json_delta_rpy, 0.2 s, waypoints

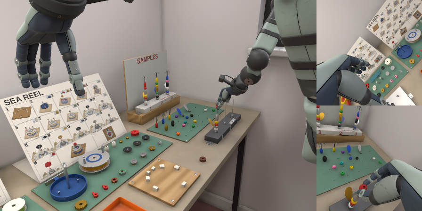R 458 -194 928, 37 22 -90, 51 -86 0, 5, tips 13 26 105, 13 50 105, 6 37 56, -8 35 50. L 435 504 1198, -1 0 -100, -100 0 1, 81, tips 13 10 103, 18 -89 104, 3 -89 105, -11 -90 102. Base. Camera 107 697 1294, 56 -75 -36, -81 -59 -3

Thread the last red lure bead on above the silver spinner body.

{"right": {"position": {"x": 0.8, "y": -0.4, "z": -4.5}, "grip": 0.00, "thumb": {"thumb_x": 0.1, "thumb_y": 5.9, "thumb_z": -1.3}, "index": {"index_x": 0.8, "index_y": -5.2, "index_z": -1.6}, "middle": {"middle_x": 0.0, "middle_y": 0.0, "middle_z": -0.3}, "ring": {"ring_x": 0.0, "ring_y": -0.3, "ring_z": -0.5}}, "left": {"position": {"x": 0.3, "y": -0.1, "z": -0.1}}, "base": {"forward": 0.2, "left": 0.1, "turn_left": 0.0}}
